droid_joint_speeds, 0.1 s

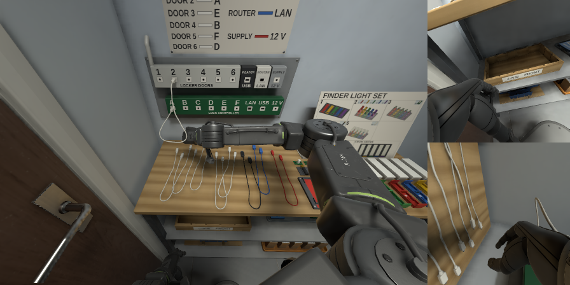R joints 83 49 -89 114 31 -56 7, 600 -156 934, 64 -39 -66, 52 85 0, 12, tips 12 22 105, 12 57 105, 6 36 62, -8 34 55, -18 33 50. L joints -29 4 -26 126 0 -69 23, 265 17 661, -23 -32 -92, -97 13 20, 81, tips 13 10 103, 18 -89 104, 3 -90 105, -11 -90 102, -24 -88 86. Torso joints 645. Base. Head -24 40. Camera 130 -36 1325, 70 -31 -64, -41 -91 0

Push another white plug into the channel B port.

[-0.30, -0.38, -0.06, -0.44, -0.21, 0.04, 0.26, 0.85, 0.000, 0.000, 0.000, 0.000, 0.000, 0.000, 0.000, 0.000, 0.000, 0.000, 0.000, 0.000, 0.000, 0.000, 0.000, 0.00, 0.00, 0.00, 0.00, 0.00, 0.00, 0.00, 0.00, 0.000, 0.000, 0.000, 0.000, 0.000, 0.000, 0.000, 0.000, 0.000, 0.000, 0.000, 0.000, 0.000, 0.000, 0.000, 0.000, 0.000, 0.000, 0.00, 0.00, 0.00]
